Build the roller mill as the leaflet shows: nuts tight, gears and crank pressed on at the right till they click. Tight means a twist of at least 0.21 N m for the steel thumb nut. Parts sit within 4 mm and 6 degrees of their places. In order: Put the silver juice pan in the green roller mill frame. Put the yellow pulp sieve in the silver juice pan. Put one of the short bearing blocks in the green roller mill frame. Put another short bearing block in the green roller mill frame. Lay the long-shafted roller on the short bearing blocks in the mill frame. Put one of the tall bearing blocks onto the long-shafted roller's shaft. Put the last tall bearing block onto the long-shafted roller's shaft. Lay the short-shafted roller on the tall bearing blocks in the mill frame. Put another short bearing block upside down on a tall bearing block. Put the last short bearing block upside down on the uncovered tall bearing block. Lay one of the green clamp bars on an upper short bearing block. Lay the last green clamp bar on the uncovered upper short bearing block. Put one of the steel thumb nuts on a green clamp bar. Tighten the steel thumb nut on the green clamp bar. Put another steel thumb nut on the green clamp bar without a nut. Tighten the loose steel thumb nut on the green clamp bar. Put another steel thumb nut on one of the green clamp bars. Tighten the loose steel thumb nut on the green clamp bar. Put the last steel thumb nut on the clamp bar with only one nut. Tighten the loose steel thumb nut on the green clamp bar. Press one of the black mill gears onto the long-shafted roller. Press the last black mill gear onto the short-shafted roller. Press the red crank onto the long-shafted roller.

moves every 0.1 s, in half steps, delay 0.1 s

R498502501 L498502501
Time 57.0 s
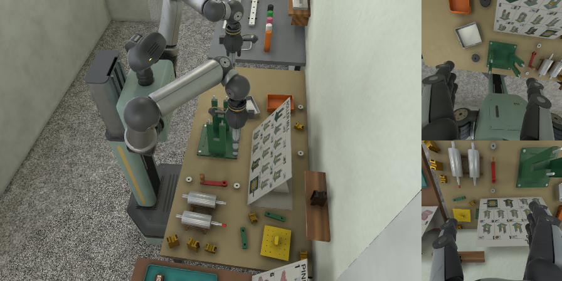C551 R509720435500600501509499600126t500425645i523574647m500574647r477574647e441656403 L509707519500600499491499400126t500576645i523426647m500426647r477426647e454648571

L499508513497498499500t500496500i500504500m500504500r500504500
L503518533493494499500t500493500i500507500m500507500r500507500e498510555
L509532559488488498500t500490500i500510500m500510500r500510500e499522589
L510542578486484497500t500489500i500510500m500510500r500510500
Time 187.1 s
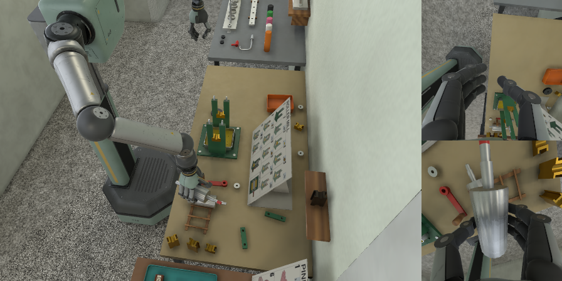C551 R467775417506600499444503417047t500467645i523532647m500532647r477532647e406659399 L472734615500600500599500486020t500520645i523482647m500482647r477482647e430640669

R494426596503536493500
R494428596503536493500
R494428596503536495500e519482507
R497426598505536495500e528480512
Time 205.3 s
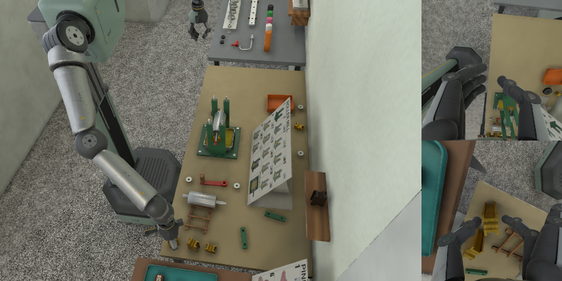C551 R445801371501600500465500594037t500472645i523601630m500526647r477603629e393690406 L472734615500600500599500486020t500520645i523482647m500482647r477482647e430639669

Rt500508500m500492500
Rm500495500
Rm500495500
R498502502t500501500m500499500
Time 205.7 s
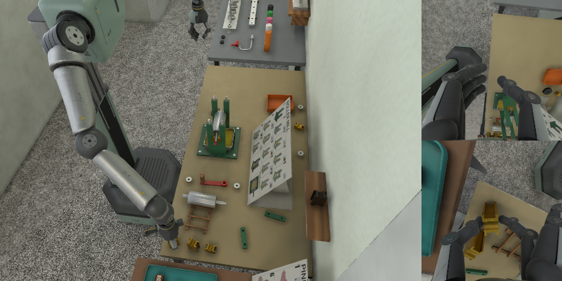C551 R445801371501600500465500594023t500478645i523601630m500519647r477603629e393690406 L472734615500600500599500486020t500520645i523482647m500482647r477482647e430639669

R498502502t500506498i500499500m500491497r500497502
Rt500514495i500497502m500479491r500494505
Rt500522490i500495504m500469484r500494505
Rt500522490i500495504m500470484r500494505
Rt500523490i500496503m500469484r500494505
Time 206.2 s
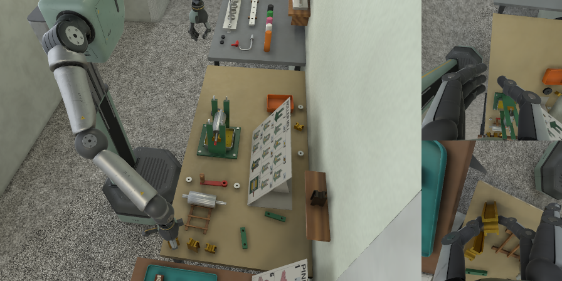C551 R445801371501600500465500594019t500479644i523594636m500516645r477598633e393691406 L472734615500600500599500486020t500520645i523482647m500482647r477482647e430639669

Ri500497502r500493505
Ri500498501r500493504
Ri500499500r500493504
Rr500493504
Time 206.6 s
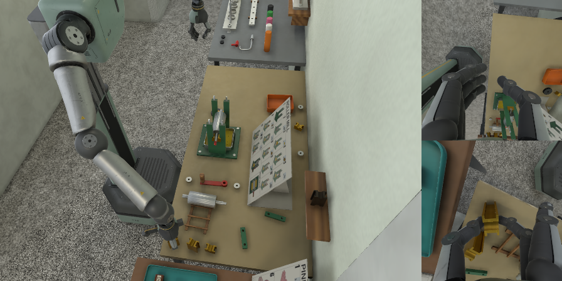C551 R445801371501600500465500594019t500480644i523587641m500516646r477589639e393691406 L472734615500600500599500486020t500520645i523482647m500482647r477482647e430639669

R498496500r500493504
R498474502r500493504
R501448506r500493503
R510426527500504500500
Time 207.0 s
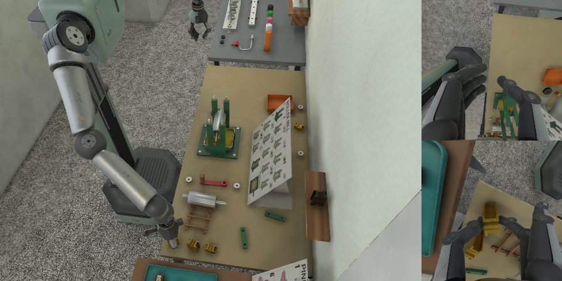C551 R445798371501600500465500594019t500480644i523584643m500517646r477581643e389688403 L472734615500600500599500486020t500520645i523482647m500482647r477482647e430639669

R519418556500510500500
R530416578500512500500
R534424590500514500500
R539428595502514500500e515478492
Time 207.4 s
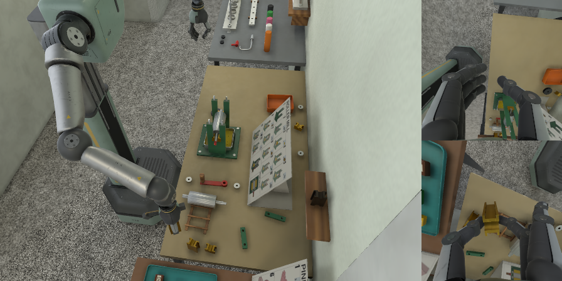C551 R450781384501600499471501596019t500480644i523584643m500517646r477577645e384682399 L472734615500600500599500486020t500520645i523482647m500482647r477482647e430639669

R539432595502512500500e527464490
R539432597502512500500e539460492
R537436598500514502500e548462499
R540438601500514500500e557464503
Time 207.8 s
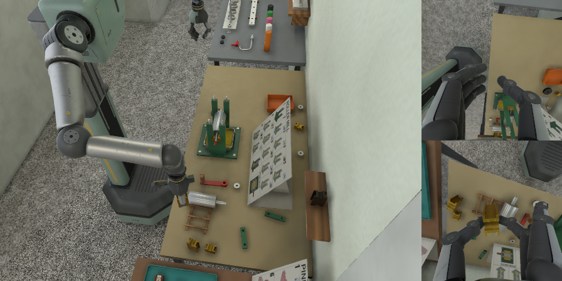C551 R458766405501600500481500598019t500480644i523584643m500517646r477577645e391674397 L472734615500600500599500486020t500520645i523482647m500482647r477482647e430639669

R542440603502514500500e564462509
R540442603502514500500e573462515
R540444603500512500500e576460521
R538448602500512500500e581456528
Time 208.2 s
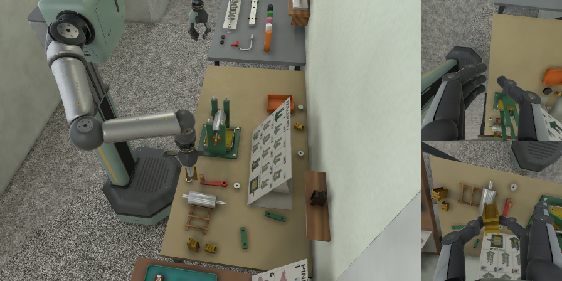C551 R468754427501600500492500600019t500480644i523584643m500517646r477577645e405666400 L472734615500600500599500486020t500520645i523482647m500482647r477482647e430639669

R540450603500514500500e584452536
R541454607500514500500e588448545
R543458609502514500500e587444554
R543460607502514500500e582434560
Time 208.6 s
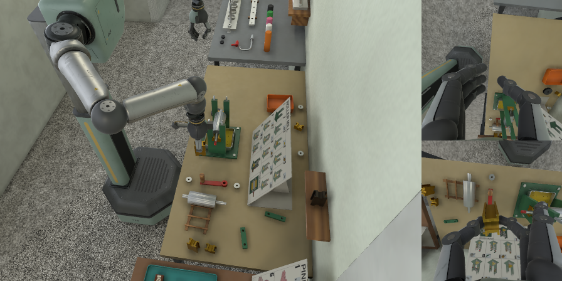C551 R477744450500600499501500600019t500480644i523584643m500517646r477577645e424655409 L472734615500600500599500486020t500520645i523482647m500482647r477482647e430639669

R540462605500512500500e582426573 Le500502500
R534466594500510500500e570428574 Le500502500
R528474581500510500500e555440571
R524482563500508500500e542452562
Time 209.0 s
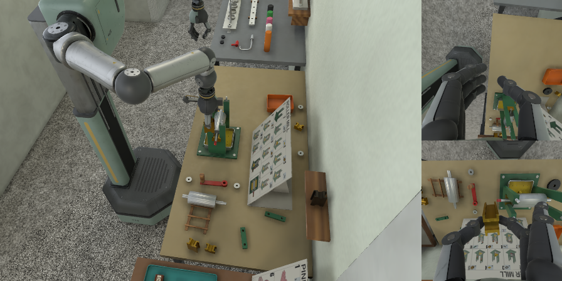C551 R485736472500600500510500599019t500480644i523584643m500517646r477577645e439640425 L472734615500600500599500486020t500520645i523482647m500482647r477482647e430640669

R520488552502506500500e530464550
R514498538502504500500e522488537
R508506529500504498500e516502526
R505512517e511508517
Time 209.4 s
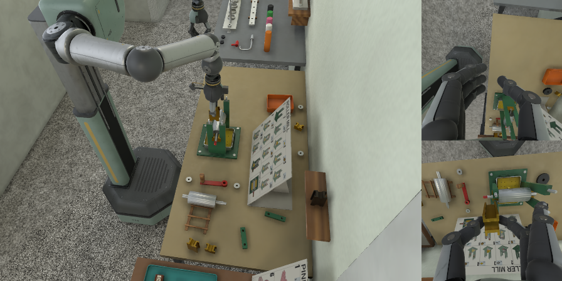C551 R490735483500600500515500599019t500480644i523584643m500517646r477577645e444636434 L472734615500600500599500486020t500520645i523482647m500482647r477482647e430640669

R501514506e505508507
R498514500e502510502
R498514498e503508504
Re500502500
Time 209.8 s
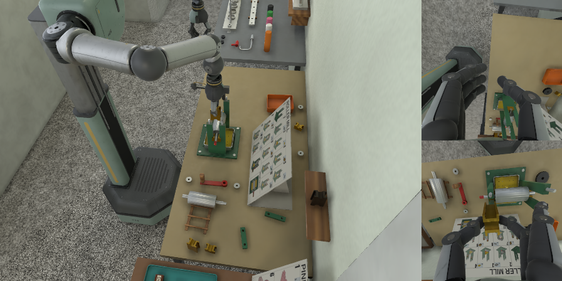C551 R490738484500600499516501599019t500480644i523584643m500517646r477577645e445638435 L472734615500600500599500486020t500520645i523482647m500482647r477482647e430640669

R496502501
hold
hold
Rt500521491m500468483
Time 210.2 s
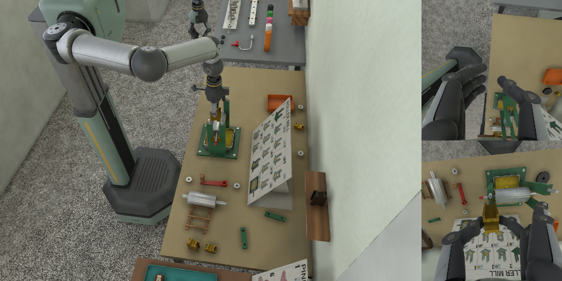C551 R490739484500600500516500599019t500480644i523584643m500517646r477577645e445639435 L472734615500600500599500486020t500520645i523482647m500482647r477482647e430640669

hold
hold
hold
R498498498
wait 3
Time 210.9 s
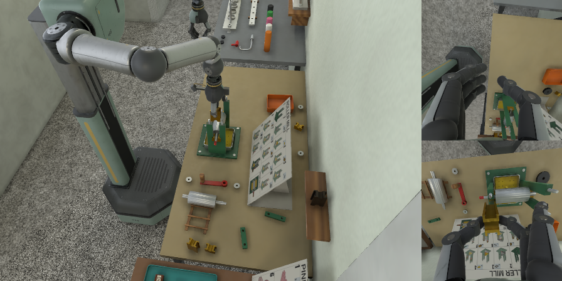C551 R490739484500600500516500599019t500480644i523584643m500517646r477577645e445639435 L472734615500600500599500486020t500520645i523482647m500482647r477482647e430640669

R495512497506500501500
R493526497508500501500
R495532495506500499500
R498526498
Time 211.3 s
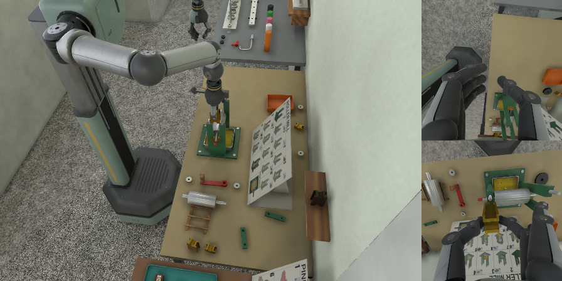C551 R490743484500600504516496599019t500480644i523584643m500517646r477577645e444642433 L472734615500600500599500486020t500520645i523482647m500482647r477482647e430640669

R496516501
hold
hold
hold
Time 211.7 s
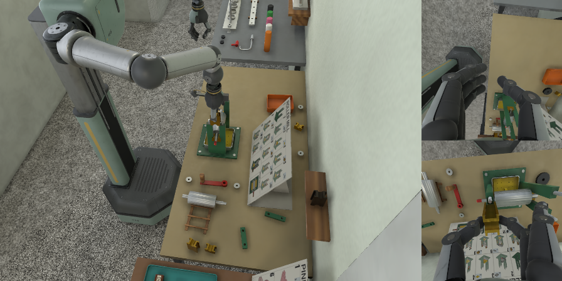C551 R490746484500600504516496599019t500480644i523584643m500517646r477577645e444643433 L472734615500600500599500486020t500520645i523482647m500482647r477482647e430640669

hold
hold
hold
R498498498
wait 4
R500500500
hold
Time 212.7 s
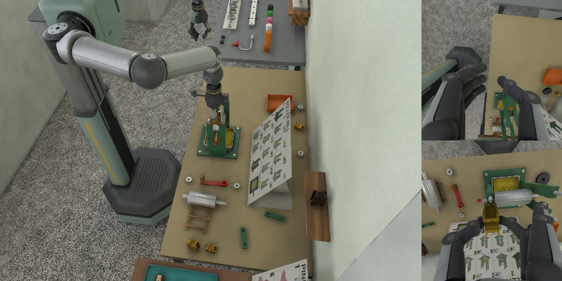C551 R490745484500600504516496599019t500480644i523584643m500517646r477577645e444643433 L472734615500600500599500486020t500520645i523482647m500482647r477482647e430640669

R498502500
R498504500
R498508500
R498510500
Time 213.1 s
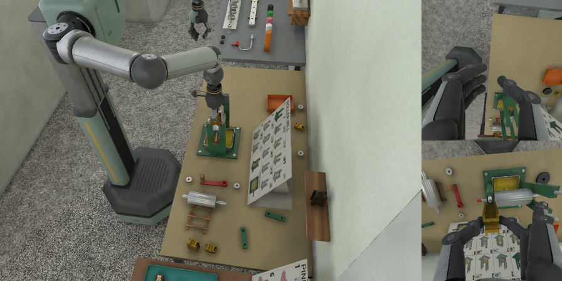C551 R490746484500600504516496599019t500480644i523584643m500517646r477577645e445644433 L472734615500600500599500486020t500520645i523482647m500482647r477482647e430640669

R496510499
R496506499
hold
hold
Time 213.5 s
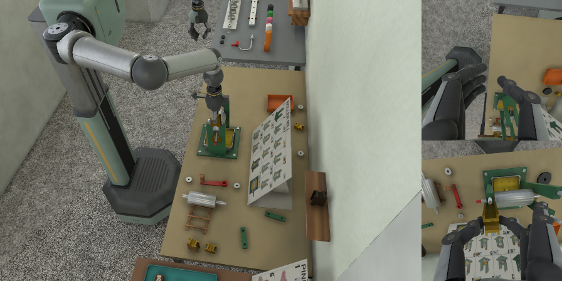C551 R490748484500600504516496599019t500480644i523584643m500517646r477577645e445645433 L472734615500600500599500486020t500520645i523482647m500482647r477482647e430640669

R498522498
R498546498498500500500
R497554496496500501500e511526519
R497546496e509522517 Le502496498
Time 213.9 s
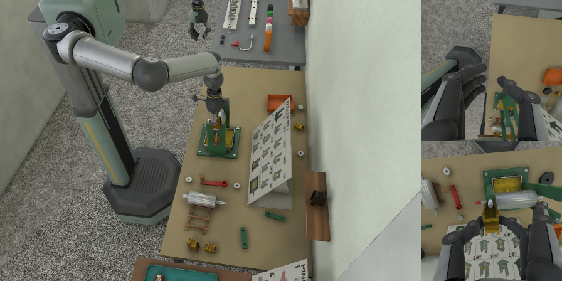C551 R490755484500600503516497599019t500480644i523584643m500517646r477577645e446649436 L472734615500600500599500486020t500520645i523482647m500482647r477482647e430640669

R497528496e503512508
hold
hold
hold
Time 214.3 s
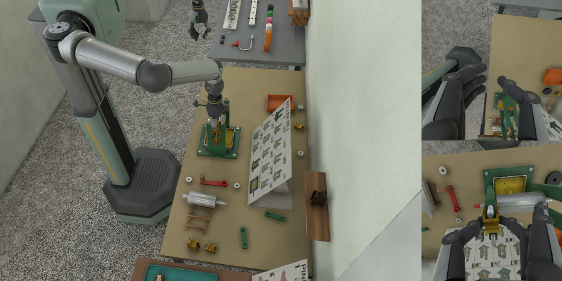C551 R490760484500600502516498599019t500480644i523584643m500517646r477577645e446651436 L472734615500600500599500486020t500520645i523482647m500482647r477482647e430640669

hold
R497500496
R495502495
R495504495
R497508494
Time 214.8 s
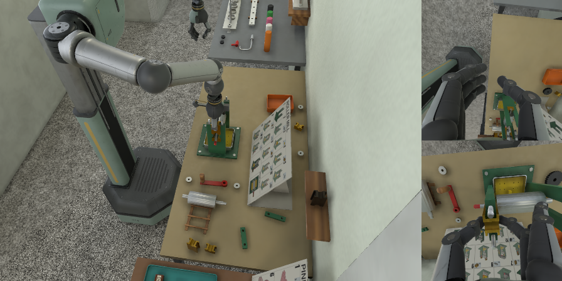C551 R490761484500600503516497599019t500481644i523584643m500517646r477577645e446651436 L472734615500600500599500486020t500520645i523482647m500482647r477482647e430640669

R497510494
R497512494
R495512495
R495512495
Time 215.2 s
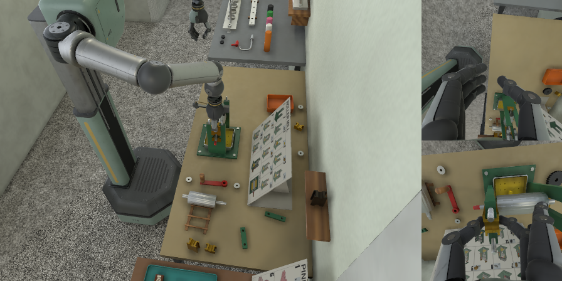C551 R490763484500600503516497599019t500481644i523584643m500517646r477577645e446653437 L472734615500600500599500486020t500520645i523482647m500482647r477482647e430640669

R497510494
R497510494
R497512494
R497512494m500467482
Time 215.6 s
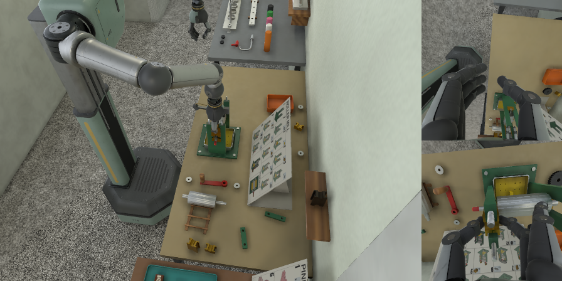C551 R490766484500600503516497599019t500481644i523584643m500517646r477577645e447655437 L472734615500600499599500486020t500520645i523482647m500482647r477482647e430640669

R497512494
R495512495
R495512495
R497508494
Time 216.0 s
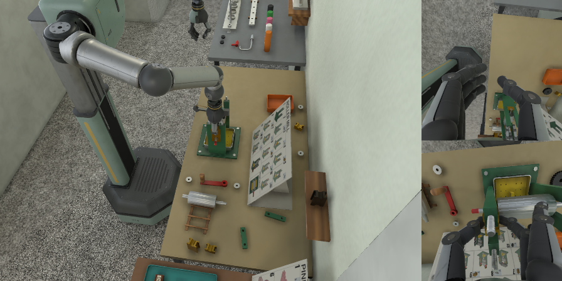C551 R490768484500600503516498599019t500481644i523584643m500517646r477577645e447656438 L472734615500600499599500486020t500520645i523482647m500482647r477482647e430640669

R498498498500500500500
R497500496
R497500496
hold
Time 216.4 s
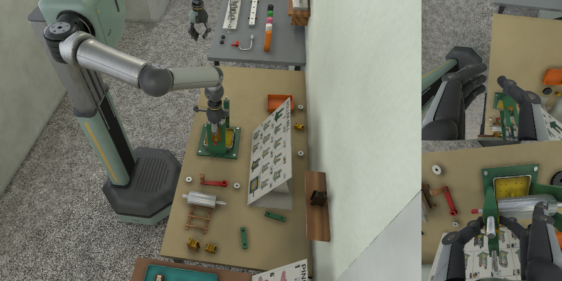C551 R490768484500600503516497599019t500481644i523584643m500517646r477577645e447656438 L472734615500600500599500486020t500520645i523482647m500482647r477482647e430640669

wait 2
Rt500520492i500505497m500468483
R497502494498500500500t500510497i500502499m500484494
Rt500499500i500499500m500499500
Ri500498501m500501500
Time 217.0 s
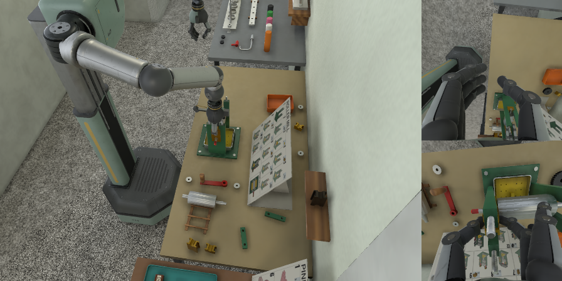C551 R490768484500600502516498599021t500480644i523585642m500518646r477577645e447656438 L472734615500600499599500486020t500520645i523482647m500482647r477482647e430640669

Rt500499500
Rt500499500
Rt500498500i500503499m500500499r500503499
Rt500494500i500505497m500504499r500507497
Ri500511493m500506500r500513493
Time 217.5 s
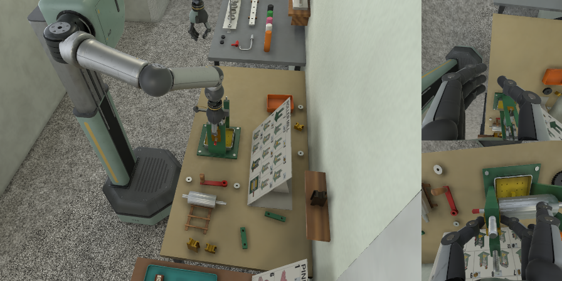C551 R490768483500600502516498599026t500478644i523586642m500521646r477579644e447656438 L472734615500600500599500486020t500520645i523482647m500482647r477482647e430640669

Ri500510493m500506500r500514492
Rt500497500i500507495m500503500r500513491
Ri500509492m500500501r500511492
Ri500508493r500509493
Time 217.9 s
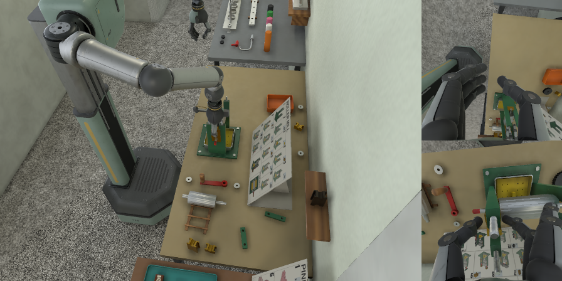C551 R490768483500600502516498599036t500473644i523595636m500527646r477594635e447656438 L472734615500600500599500486020t500520645i523482647m500482647r477482647e430640669

Rm500499500
Rr500504497
hold
R498486500m500501500
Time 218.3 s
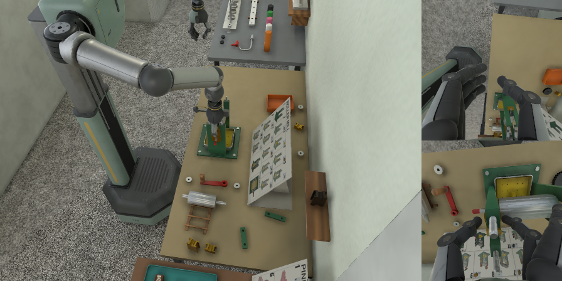C551 R490768483500600502516498599036t500473644i523602630m500526646r477602629e447656438 L472734615500600500599500486020t500520645i523482647m500482647r477482647e430640669

R498460500
R496432501
R493412507500502498500
R480406525
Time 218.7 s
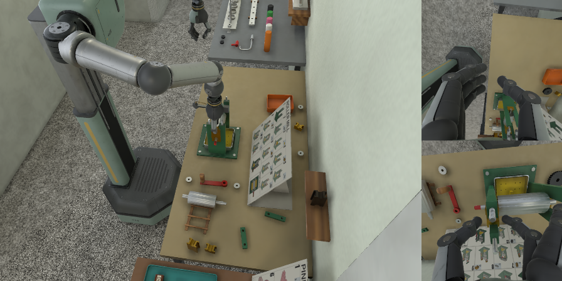C551 R490757484500600502516498599036t500473644i523602629m500526646r477603629e446649435 L472734615500600500599500486020t500520645i523482647m500482647r477482647e430640669

R461416550498504498500e503450506
R452424556497506496500e503452510
R455426539497506496500e499440508
R464440487498506498500e483442484
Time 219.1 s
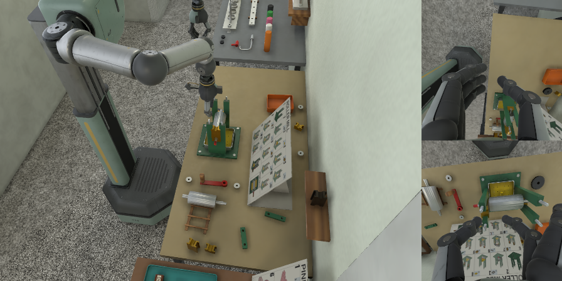C551 R482739493503600500519499598036t500473644i523602629m500526646r477603629e445637435 L472734615500600499599500486020t500520645i523482647m500482647r477482647e430639669

R475466427498506498500e459460443
R477486388500506498500e441484420
R480496380499506496500e433494415
R478500380497506496500
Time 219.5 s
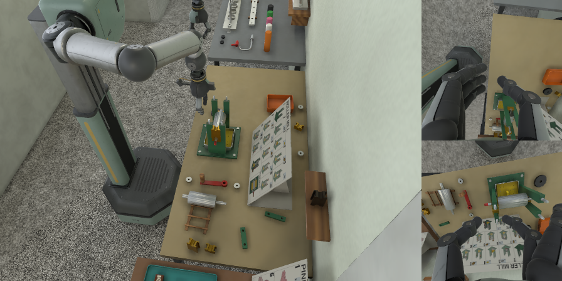C551 R477731477506600499523500597036t500473644i523602629m500526646r477603629e434632420 L472734615500600499599500486020t500520645i523482647m500482647r477482647e430639669

R479500386497504496500
R478500384497504496500
R480502384497506496500
R480502382497506496500e419506448
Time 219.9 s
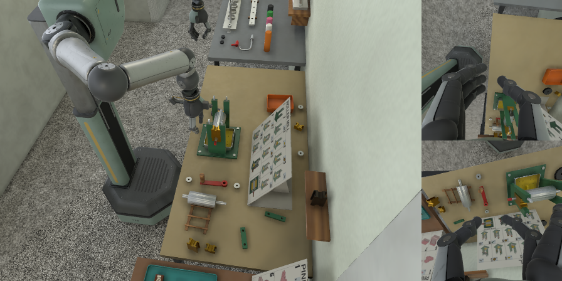C551 R473731452509600497527500596036t500473644i523602629m500526646r477603629e416634404 L472734615500600499599500486020t500520645i523482647m500482647r477482647e430639669

R480502384497506496500e420514453
R478500384497506496500e421520459
R478502384497506496500e424516467
R478502384497506494500e425514473
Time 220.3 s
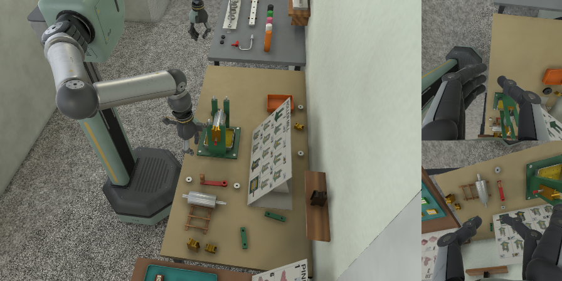C551 R468731426511599496531501595036t500473644i523602629m500526646r477603629e398637395 L472734615500600500599500486020t500520645i523482647m500482647r477482647e430639669

R481500386497506494500
R480502384497506496500
R480504384497504496500
R478514384495506497500
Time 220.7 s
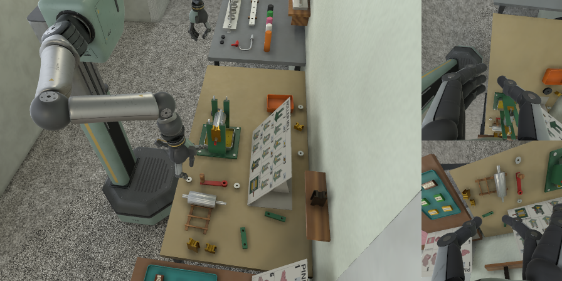C551 R464731400515599494535500594036t500473644i523602629m500526646r477603629e384641391 L472734615500600500599500486020t500520645i523482647m500482647r477482647e430639669

R479526388495506495500
R483546399497506494500
R483570416497506494500
R489592439497504494500
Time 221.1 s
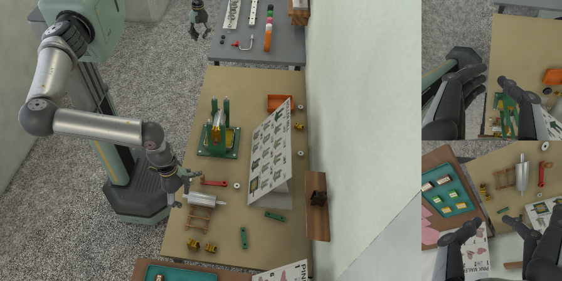C551 R461739377518598492539501592036t500473644i523602629m500526646r477603629e380645390 L471734615500600500599500486020t500520645i523482647m500482647r477482647e430639669

R493608465497504494500
R496614486497506494500
R498612500499506494500
R499602504499504494500e529546508
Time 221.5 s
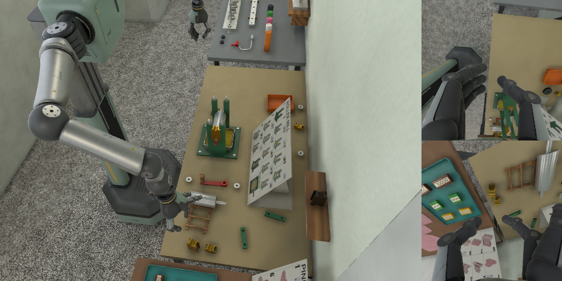C551 R460762369520597490543501590036t500472644i523602629m500526646r477603629e386651392 L472734615500600500599500486020t500520645i523482647m500482647r477482647e430639669

R501588504499504496500e528540512
R501570504499504496500
R503556504499502496500
R502546502
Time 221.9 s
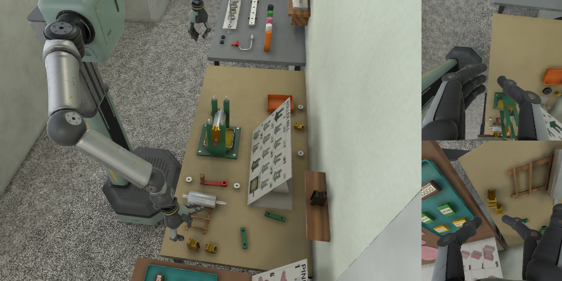C551 R460780369522597489546500589036t500472644i523602629m500526646r477603629e393659394 L472734615500600500599500486020t500520645i523482647m500482647r477482647e430639669

R504534501500500498500
R504528501
R502520500
R502518500
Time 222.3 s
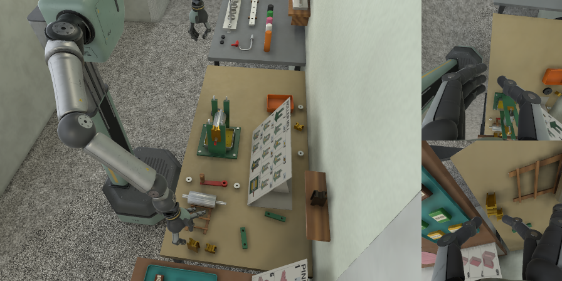C551 R461787369523597488546500589036t500472644i523602629m500526646r477603629e396663396 L472734615500600500599500486020t500520645i523482647m500482647r477482647e430639669

R502516498
R502512500
hold
hold
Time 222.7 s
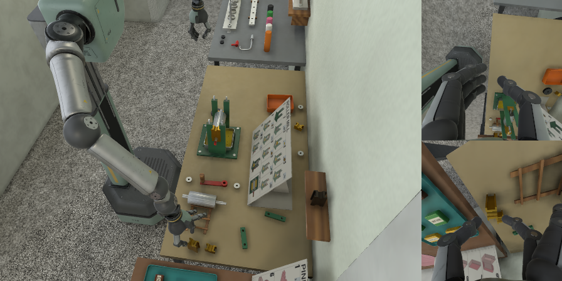C551 R462790368523597488546500589036t500472644i523602629m500526646r477603629e398665397 L472734615500600500599500486020t500520645i523482647m500482647r477482647e430639669

hold
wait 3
R502516498500496500500
R503532495502492498500
R506542497
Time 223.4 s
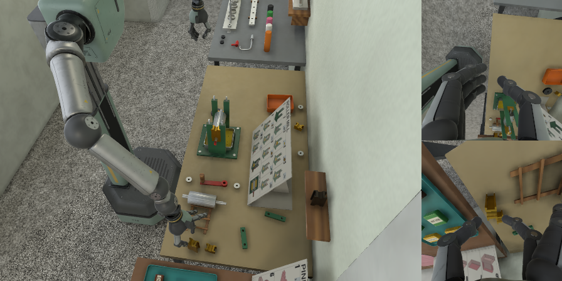C551 R462792368523597489544500590036t500472644i523602629m500526646r477603629e399668398 L472734615500600500599500486020t500520645i523482647m500482647r477482647e430639669

R508540497
R510538499
R508534497
R502520500
